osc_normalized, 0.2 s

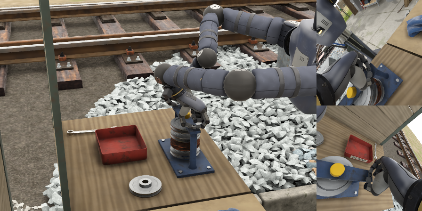R 531 -108 166, 0 0 -100, 98 -18 0, 6, tips 18 31 107, 18 60 108, 7 44 74, -10 40 66, -21 39 59. L 494 78 166, 0 0 -100, 98 -18 0, 5, tips 17 -32 106, 18 -60 108, 7 -44 74, -10 -41 66, -22 -39 59. Base. Camera 714 1505 929, -6 -90 -42, -100 7 -1

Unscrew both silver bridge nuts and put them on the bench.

[0.006, 0.006, -0.003, 0.004, 0.005, 0.565, 1.00, 0.007, 0.034, -0.015, 0.007, -0.030, -0.017, 0.000, 0.000, -0.010, 0.000, -0.001, -0.012, 0.006, 0.000, -0.013, 0.007, -0.001, 0.003, 0.001, 0.001, 0.564, 1.00, 0.005, -0.031, -0.012, 0.007, 0.027, -0.016, 0.000, 0.000, -0.006, 0.000, 0.000, -0.015, 0.002, -0.003, -0.006, 0.000, 0.000, 0.000]
